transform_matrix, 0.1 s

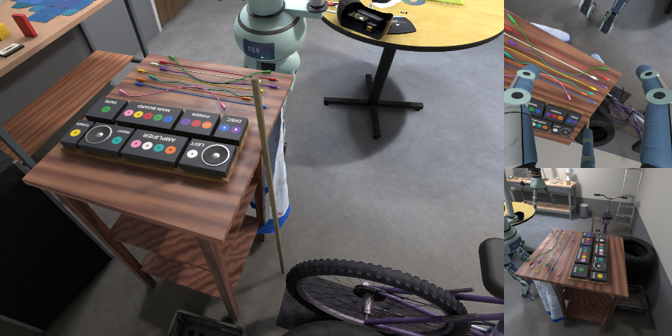R 339 64 1153, 0 0 -100, 0 100 0, 142, tips 0 -82 147, 71 41 147, -71 41 147. Base. Camera 1206 453 1478, -58 -26 -77, -36 93 -5
matrix: -1.000 0.000 0.001 0.339 0.000 1.000 -0.001 0.064 -0.001 -0.001 -1.000 1.153; gripper: 0.142; thumb: 0.000 -0.082 0.147; index: 0.071 0.041 0.147; middle: -0.071 0.041 0.147
base: 0.000 0.000 0.000

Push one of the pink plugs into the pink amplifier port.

matrix: -1.000 -0.001 0.000 0.340 -0.001 1.000 0.000 0.064 0.000 0.000 -1.000 1.153
base: 0.016 -0.030 0.026
